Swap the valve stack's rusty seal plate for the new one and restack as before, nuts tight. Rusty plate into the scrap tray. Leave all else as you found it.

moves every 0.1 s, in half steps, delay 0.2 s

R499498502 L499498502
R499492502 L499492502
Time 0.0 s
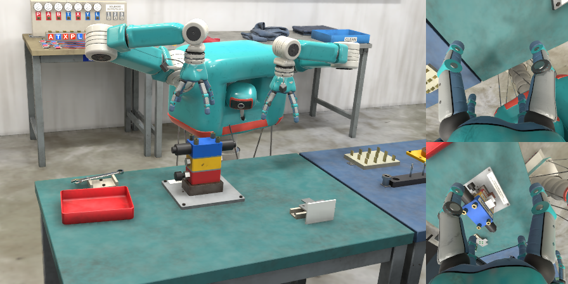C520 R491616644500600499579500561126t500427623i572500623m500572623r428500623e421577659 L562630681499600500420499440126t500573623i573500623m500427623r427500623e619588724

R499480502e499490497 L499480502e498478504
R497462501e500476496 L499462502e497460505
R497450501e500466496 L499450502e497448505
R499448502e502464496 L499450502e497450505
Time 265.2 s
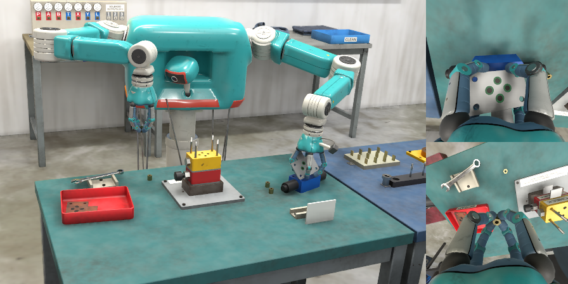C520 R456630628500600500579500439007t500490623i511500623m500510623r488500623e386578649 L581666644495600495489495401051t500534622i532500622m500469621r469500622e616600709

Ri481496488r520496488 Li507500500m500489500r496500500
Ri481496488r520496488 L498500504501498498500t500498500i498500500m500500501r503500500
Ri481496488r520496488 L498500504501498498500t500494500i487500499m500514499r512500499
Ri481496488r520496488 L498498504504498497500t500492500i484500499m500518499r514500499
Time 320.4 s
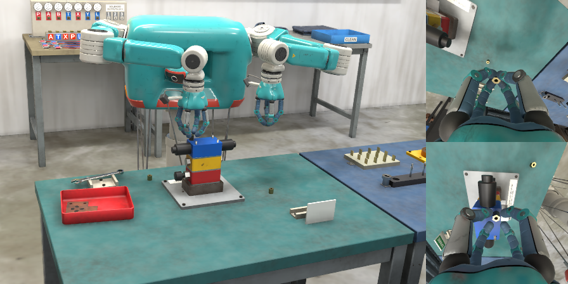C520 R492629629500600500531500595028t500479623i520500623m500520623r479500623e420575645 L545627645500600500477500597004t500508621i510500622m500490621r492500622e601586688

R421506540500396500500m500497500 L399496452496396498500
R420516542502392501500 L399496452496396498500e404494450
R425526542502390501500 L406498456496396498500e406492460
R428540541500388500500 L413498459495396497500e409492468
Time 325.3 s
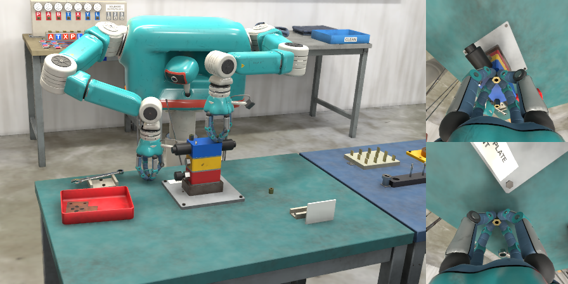C520 R460675646500600500413500450008t500489623i510500623m500510623r489500623e391599649 L509634625499600500542500409008t500510622i512500623m500488622r490500623e565584671

L503500504502620501500t501486492m502518490e504498502
L503500504502620501500t501486492m502518489
L504500502503612499500t501489494i485500491m502514492r513500492
L504500502503572499500t500496498i495500498m501505498r505500498
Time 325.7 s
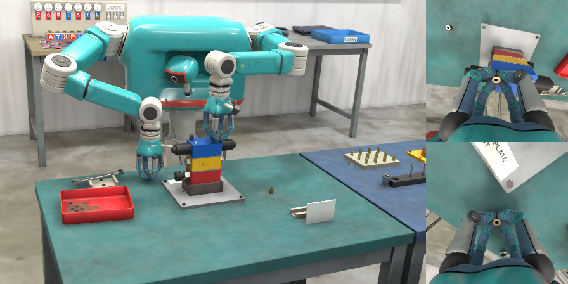C520 R460675646500600500413500450008t500489623i510500623m500510623r489500623e391598649 L509634625500600500457500410008t500510622i512500623m500488622r490500623e565584671

L504498502500520500500t500501500i501500500m500499500r499500500
L504498502498456499500t500502500i502500500m500498500r498500500
L504498502498404499500t500503500i503500500m500497500r497500500e501498498
L502498501496380498500t500503500i504500500m500496500r496500500
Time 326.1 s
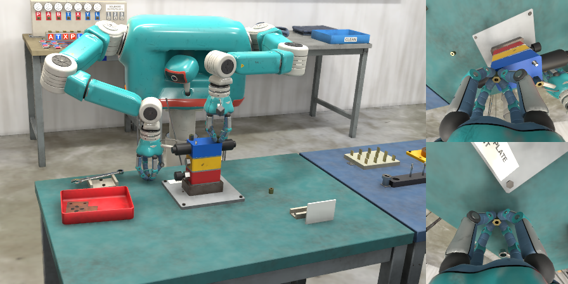C520 R460675646500600500413500450008t500489623i510500623m500510623r489500623e391599649 L509634625500600500441500420012t500513623i513500624m500487622r488500623e565584671

L502496501496376498500t500504499m500496500r494500499
L499494502496378498500i503500500r494500500
L501498503498378499500t500502500m500498501r496500500
L499498502498378499500r499500501e501498503
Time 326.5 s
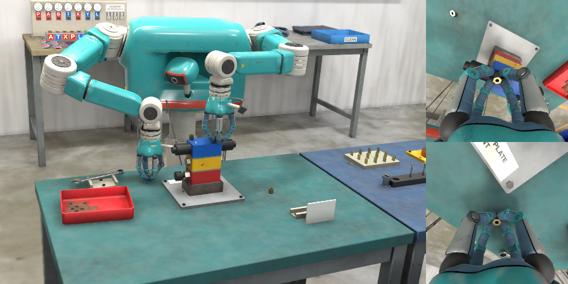C520 R461675646500600500413500450008t500489623i510500623m500510623r489500623e391599649 L510634625500600500525500403020t500517623i517500623m500483622r483500623e565584671

L499496502496378498500
L499496502496378498500r501500500
L498500504498378499500
L499496502498378499500e502502501
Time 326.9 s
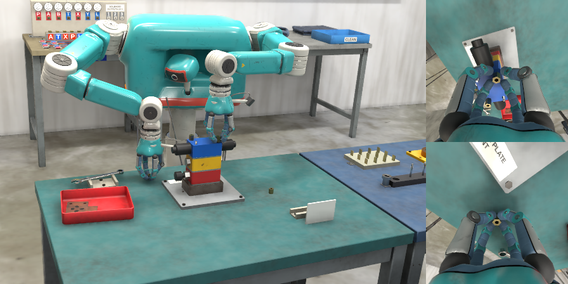C520 R460675646500600500413500450008t500489623i510500623m500510623r489500623e391598649 L510634625500600500591500459022t500517623i518500623m500482623r482500624e565584672

L499496502496378498500
L499496502496378498500
L499496502498378499500
L501498503498378499500e502502501
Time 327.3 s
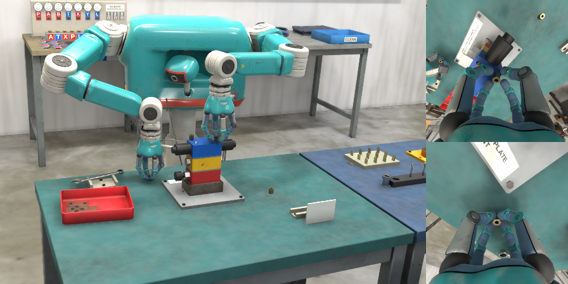C520 R461675646500600500413500450008t500489623i510500623m500510623r489500623e391599649 L510634625500600500589500546022t500517623i518500623m500482623r482500623e565585671

L499498502496378498500
L499496502496378498500
L499496502496378498500e500500500
L501498503498378499500
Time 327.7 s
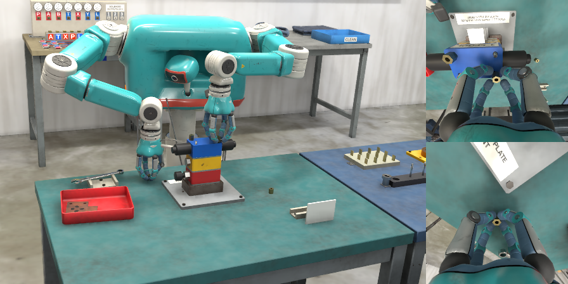C520 R461675646500600500413500450008t500489623i510500623m500510623r489500623e391599649 L510634625500600500520500598022t500517623i518500623m500482623r482500623e565586671

L499496502498378499500
L499496502496378498500
L499498502496378498500
L499498502496378498500e500498500
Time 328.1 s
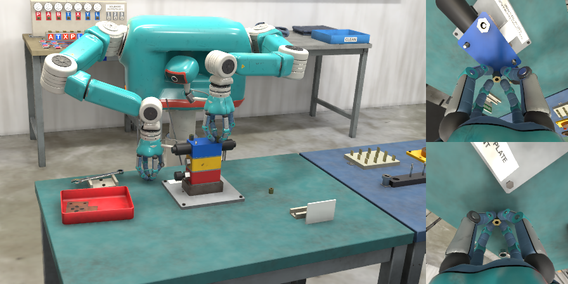C520 R461675646500600500413500450008t500489623i510500623m500510623r489500623e391599649 L510634625500600500436500577022t500517623i518500623m500482623r482500623e564587671

L501496503496378498500t500496500i495500500m500505500r505500500
L501494503496378498500t500495500i494500500
L499498502498386499500m500506500r506500500
L499498502498428499500t500497500i494500499m500506499r506500499
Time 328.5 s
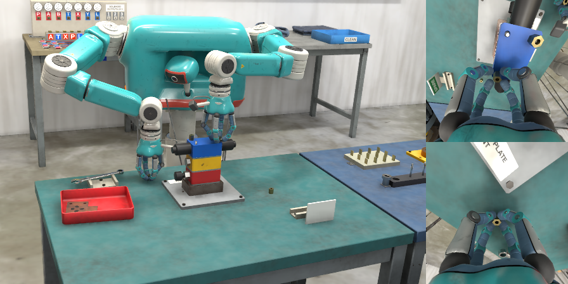C520 R460675646500600500413500450008t500489623i510500623m500510623r489500623e391599649 L510634625500600500400500498017t500515623i515500624m500485624r485500624e565587671

L501498503498472499500t500501500i494500500m500506500r506500500
Rt500512493i482499489r519499487 L501496503i499500500m500506500r501500500
Lt500495498i492500496m500506497r508500496
L499498502500510500500t500489495i484500490m500514491r515500491
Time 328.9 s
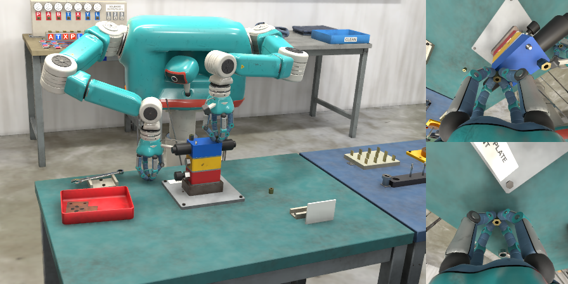C520 R461675646500600500413500450008t500489623i510500623m500510623r489500623e391599649 L510634625500600500406500465012t500514623i513500625m500489624r488500625e564588672

R500496500 L499498502502550501500t500485492i478500486m500519486r521500486
R499492502 L499496502502594501500i480500487r520500487
R501488503 L499496502502616501500m500518488e502492501
R499482502 L499496502504622502500m500517489r519500488
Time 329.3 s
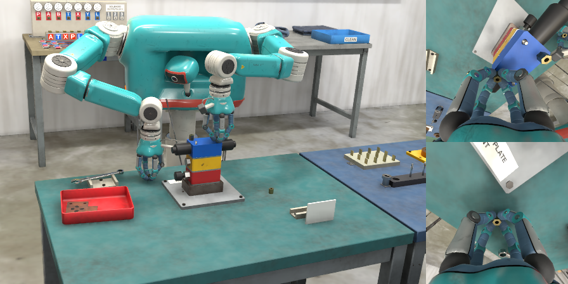C520 R461675646500600500413500450008t500489623i510500623m500510623r489500622e391599649 L510634625500600500400500500008t500512623i511500623m500491623r490500623e565588672

R500466500 L498496504504622502500
R498450495500498500500 L498496504502622501500
R493430472500496500500 L500496504502622501500
R488416450500496500500 L500496504504622502500e503488499
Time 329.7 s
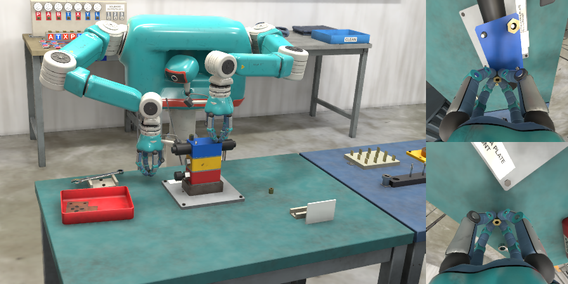C520 R460669645500600500414500449008t500489623i510500623m500510623r489500622e390595649 L510634625500600500437500578008t500512623i511500623m500490623r490500623e565587672

R484410431500496500500 L501496503504622502500
R481410423500494500500 L501496503502622501500
R482410416500494500500 L501496503502622501500
R480412415500494500500 L503496504503622499500
